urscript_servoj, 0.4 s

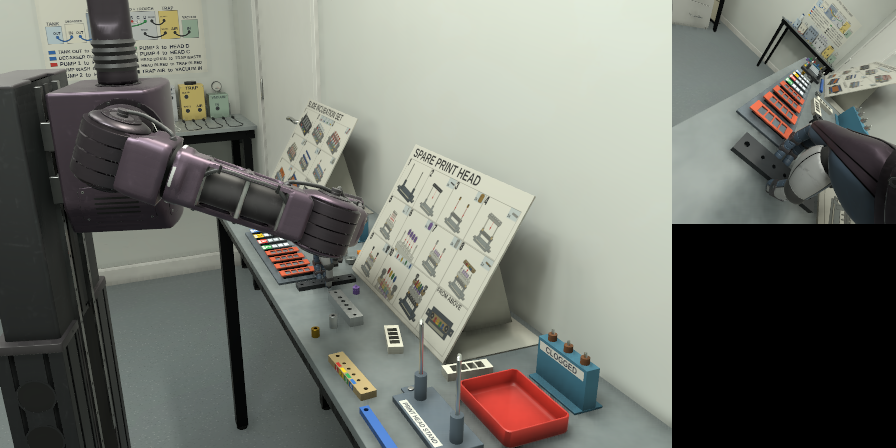R joints 68 4 -99 85 85 -44 -28, 370 184 12, 0 0 -100, -24 97 0, 24, tips 12 20 105, 20 56 106, 5 57 106, -8 34 55, -18 33 50. Torso joints 724. Base. Camera 315 -1054 559, 6 94 -33, 100 -7 -3
servoj([1.1822, 0.0721, -1.7235, 1.4819, 1.4844, -0.7743, -0.4844])
rq_move(180)
set_thumb([0.012, 0.020, 0.105])
set_index([0.020, 0.056, 0.106])
set_middle([0.005, 0.057, 0.106])
set_ring([-0.008, 0.034, 0.055])
set_little([-0.018, 0.033, 0.050])
set_torso([0.724])
set_base([0.000, 0.000, 0.0000])

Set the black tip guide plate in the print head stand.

servoj([1.1902, 0.0752, -1.7204, 1.4943, 1.4842, -0.7799, -0.4738])
rq_move(235)
set_thumb([0.015, 0.045, 0.096])
set_index([0.018, 0.045, 0.101])
set_middle([0.005, 0.045, 0.100])
set_ring([-0.008, 0.034, 0.052])
set_little([-0.017, 0.033, 0.048])
